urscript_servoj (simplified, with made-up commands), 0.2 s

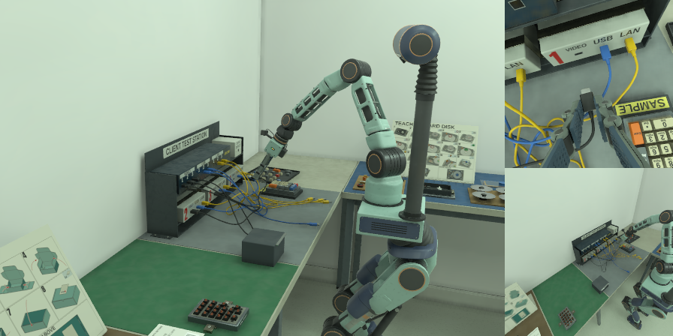R joints 44 27 22 110 13 17 -39, 579 -196 910, 51 1 -86, 1 -100 -1, 20. Torso joints 294. Base. Camera -86 1823 1536, 31 -91 -27, -94 -33 2
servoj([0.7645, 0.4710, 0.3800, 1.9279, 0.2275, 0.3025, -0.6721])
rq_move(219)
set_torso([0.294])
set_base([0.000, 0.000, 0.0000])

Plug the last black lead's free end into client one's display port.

servoj([0.6993, 0.5205, 0.3369, 1.8606, 0.2062, 0.3078, -0.6335])
rq_move(255)
